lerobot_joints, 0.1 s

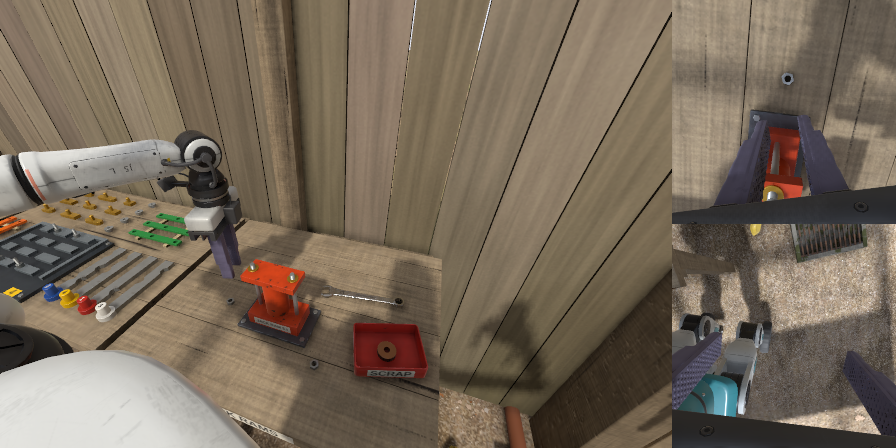R joints 128 63 -84 119 -53 115 -114, 300 -270 361, 0 0 -100, 0 -100 0, 128. L joints 56 98 -58 106 -86 88 -43, 333 517 135, 0 -1 -100, 80 60 -1, 30. Torso joints 379. Base. Camera 138 56 547, 64 53 -56, 64 -77 0
{"right_j1.pos": 128.2, "right_j2.pos": 62.7, "right_j3.pos": -83.7, "right_j4.pos": 118.7, "right_j5.pos": -52.5, "right_j6.pos": 114.6, "right_j7.pos": -114.3, "right_grip.pos": 100, "left_j1.pos": 56.4, "left_j2.pos": 97.7, "left_j3.pos": -58.1, "left_j4.pos": 106.5, "left_j5.pos": -85.8, "left_j6.pos": 87.6, "left_j7.pos": -43.4, "left_grip.pos": 24, "t1.pos": 378.7, "forward.pos": 0.0, "left.pos": 0.0, "turn_left.pos": 0.0}

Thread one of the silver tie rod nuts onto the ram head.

{"right_j1.pos": 128.2, "right_j2.pos": 62.6, "right_j3.pos": -83.7, "right_j4.pos": 118.7, "right_j5.pos": -52.6, "right_j6.pos": 114.6, "right_j7.pos": -114.3, "right_grip.pos": 100, "left_j1.pos": 51.6, "left_j2.pos": 98.6, "left_j3.pos": -64.0, "left_j4.pos": 103.6, "left_j5.pos": -87.1, "left_j6.pos": 77.2, "left_j7.pos": -43.9, "left_grip.pos": 24, "t1.pos": 378.8, "forward.pos": 0.0, "left.pos": 0.0, "turn_left.pos": 0.0}
